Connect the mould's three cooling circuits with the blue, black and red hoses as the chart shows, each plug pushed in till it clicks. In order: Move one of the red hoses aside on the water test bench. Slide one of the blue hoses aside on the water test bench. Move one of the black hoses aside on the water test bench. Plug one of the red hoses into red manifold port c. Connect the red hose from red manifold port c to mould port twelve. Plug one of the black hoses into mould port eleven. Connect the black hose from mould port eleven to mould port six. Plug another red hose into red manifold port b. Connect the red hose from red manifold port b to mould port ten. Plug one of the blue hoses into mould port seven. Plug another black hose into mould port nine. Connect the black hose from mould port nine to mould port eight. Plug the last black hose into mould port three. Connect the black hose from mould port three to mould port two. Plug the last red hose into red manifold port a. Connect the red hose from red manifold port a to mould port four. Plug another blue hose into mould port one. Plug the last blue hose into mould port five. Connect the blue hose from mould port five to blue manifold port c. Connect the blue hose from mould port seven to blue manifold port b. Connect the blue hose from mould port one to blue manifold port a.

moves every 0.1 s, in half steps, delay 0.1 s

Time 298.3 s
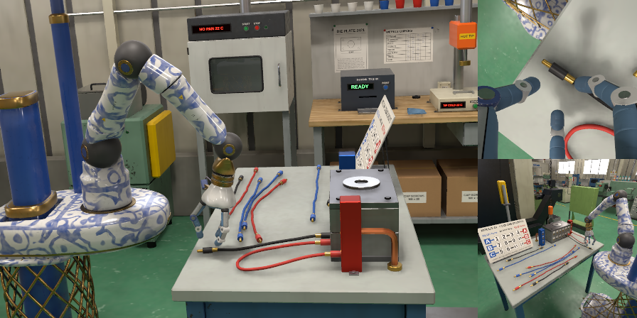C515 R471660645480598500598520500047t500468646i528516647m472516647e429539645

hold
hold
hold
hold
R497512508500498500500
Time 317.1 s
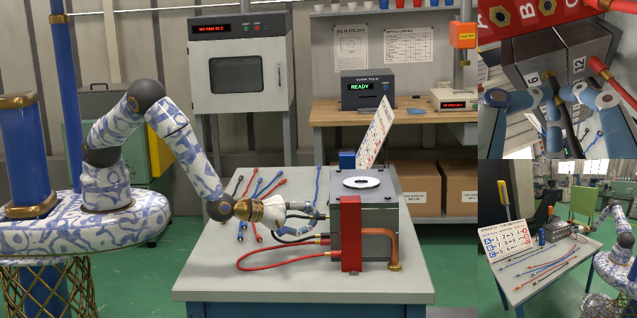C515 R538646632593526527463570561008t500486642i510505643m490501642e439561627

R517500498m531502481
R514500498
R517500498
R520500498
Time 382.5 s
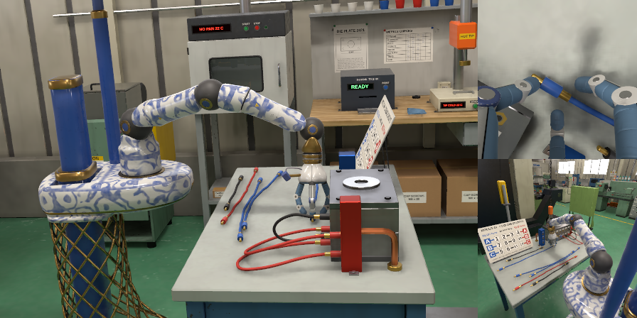C515 R545668703497599483515517597047t500468647i528516646m473515647e472578727

R500512500
R500510500
R499508501
hold
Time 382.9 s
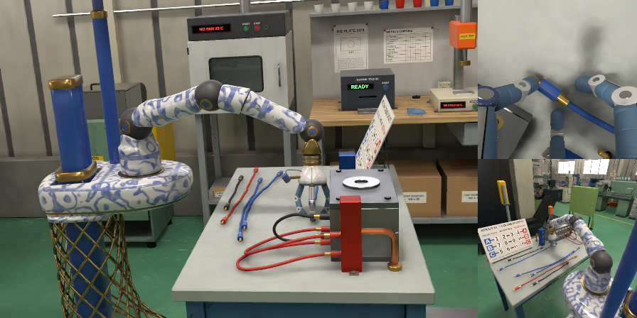C515 R545670703497598483515518597048t500467647i528516646m473515647e472578727

Rm499501500
R501508501t500502500
hold
hold
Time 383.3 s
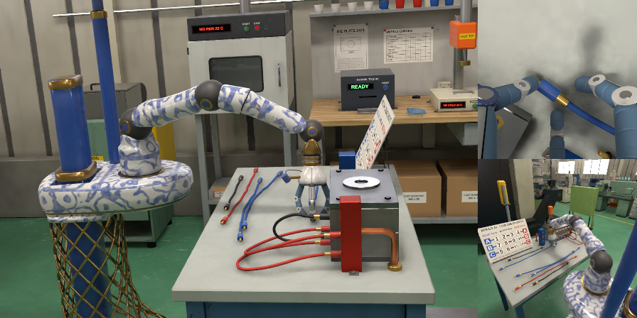C515 R545670703497598482515518597048t500467647i528516646m473515646e472579727

Rt500503500m499502501
hold
Rm498502501
Rt500503500
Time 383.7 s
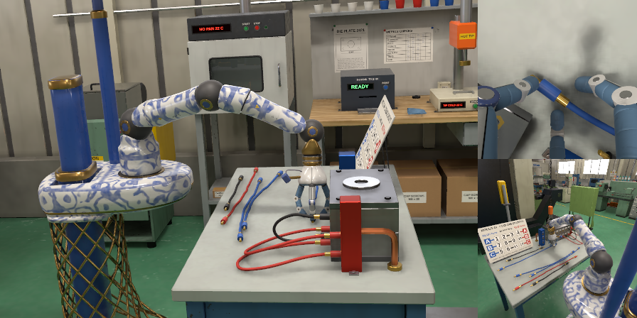C515 R545670703497598482515518597048t500467647i528516646m473515646e472579727

hold
Rt500504500
hold
R500508503500500500500t500501499i495498500m504498500
R500508503497500500500i490495500m509495500
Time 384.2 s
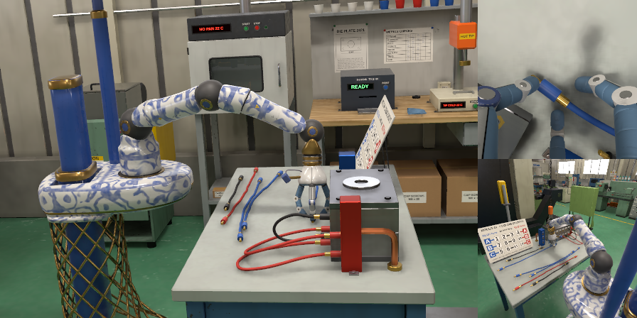C515 R545670703498598482515518597046t500469647i528516646m473515646e472578727

R499506501496498501500t500499500i490495500m510495500
R499506501494498503500i490495500m510495500
R500506500494500503500t500499500i490495500m510495500
R500504500494500503500t500501500i495497500m505498500
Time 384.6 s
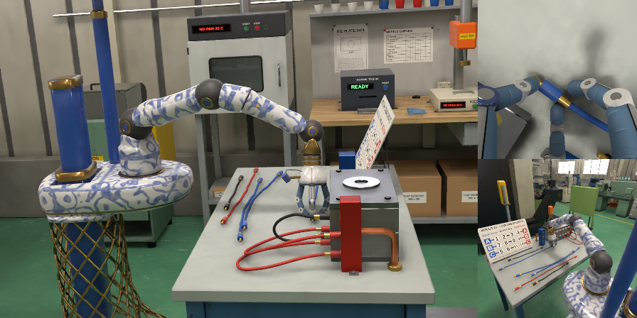C515 R545670703497598478514522597031t500468647i517510646m483509646e473578729

R500504500493500501500t500506499i497499498m503499498
R500504500493500501500t500510498i494497496m505497496
R500502500494500500500t500511497i492496495m507496495
R499502501496500501500
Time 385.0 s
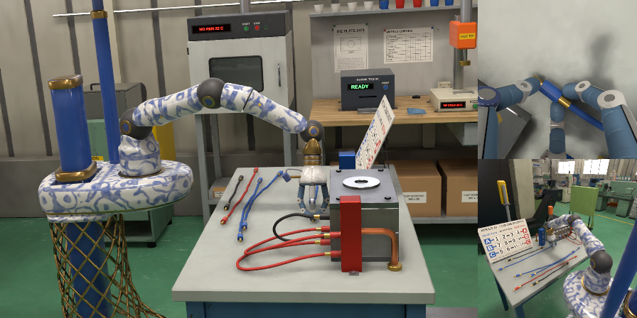C515 R545670703496596474514527595024t500470646i513508645m487508645e474577731

R499502501491500502500m507496497
R500500503486500502500
R500498503481500503500
R501496504476500503500
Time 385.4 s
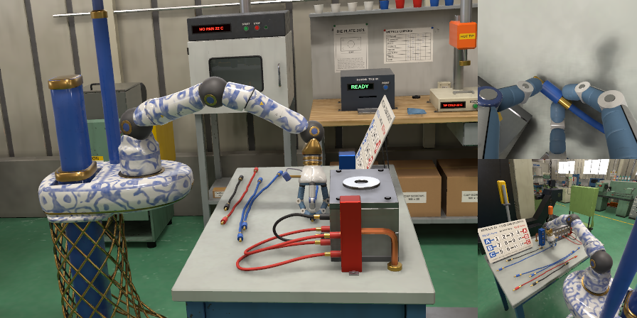C515 R545670703495594466514534593023t500471646i512508645m488508645e475577735

R501496504470500503500
R501496504467500506500
R501498504466500507500
R503500506464500506500
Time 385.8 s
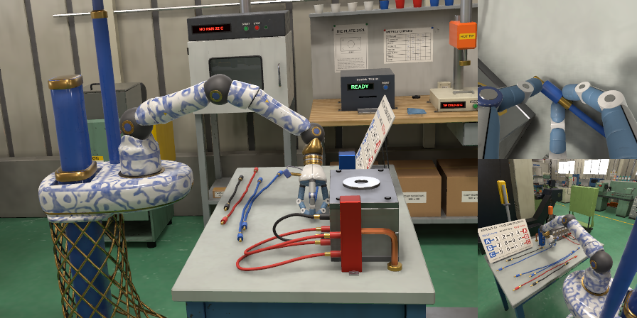C515 R545670704492584446512554583023t500471646i512508645m488508645e480578745

R501500507463500504500
R501500507464500506500i493497497m507497497
R501498507464500506500
R501498507464500506500t500501500
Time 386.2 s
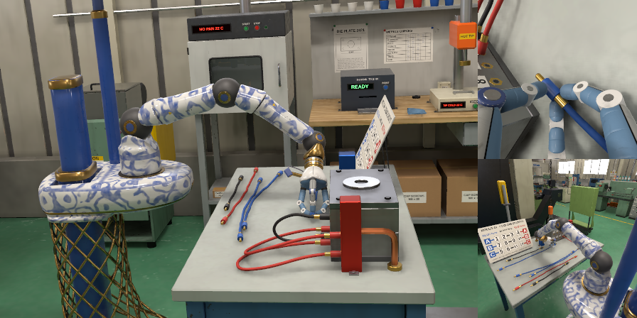C515 R545669704488567426510575566015t500478644i512505644m489505644e485584755

R503498506466500504500i493499497m507499497
R501498504472500504500t500501500i494498497m506498497
R500498503479498503500
R500498503483498502500
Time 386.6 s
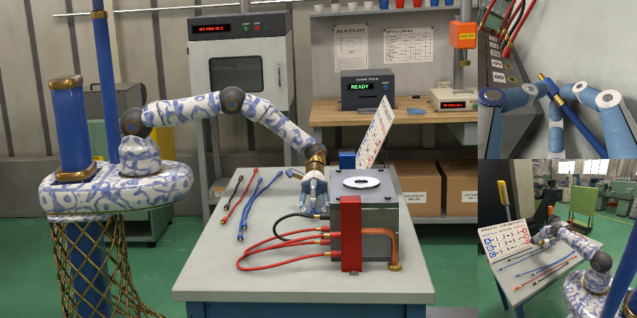C515 R545668705486548413507588548014t500479644i512505644m489505644e487591763

R500498503490500501500
hold
hold
R499496499t500503499i492497496m508498496
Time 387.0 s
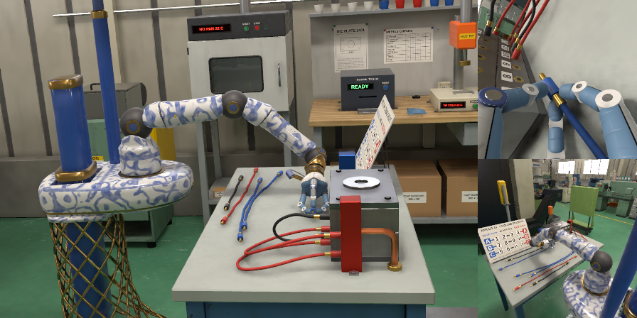C515 R545668705487543411506590542014t500479644i512504644m489504644e488593764

R499494499t500509496i484493490m516493490
R499492499t500512494i481491487m519491487
R500490500t500512495i479490487m521490487
R500486500m521491487
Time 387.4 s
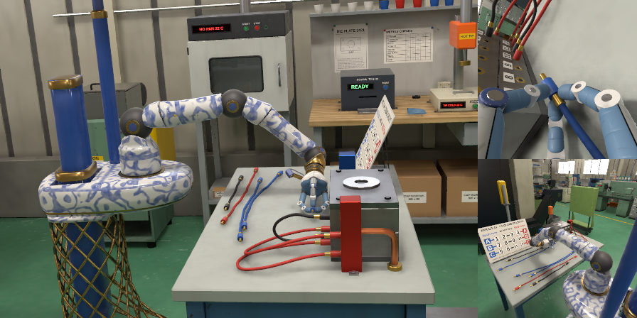C515 R545667705487543411506590542010t500482642i510503643m490503643e487592764

R500484500i479491488
R499486499501496501500i479492487
R497488497506492500500m521492486
R494488497510488499500i479492486e488452484
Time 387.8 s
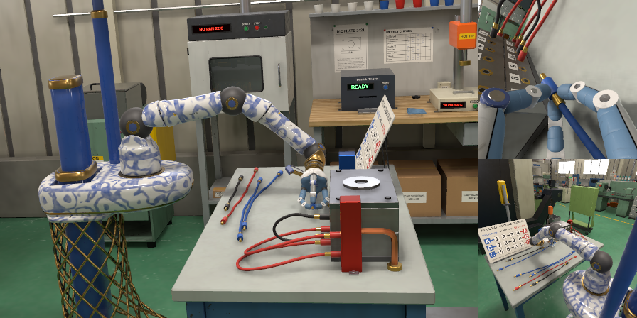C515 R545664705488543411505590543009t500483643i510503644m490503644e486587764

R492484497513484499500
R492480497514480501500m522492486
R490478495517478501500
R487476495521474502500
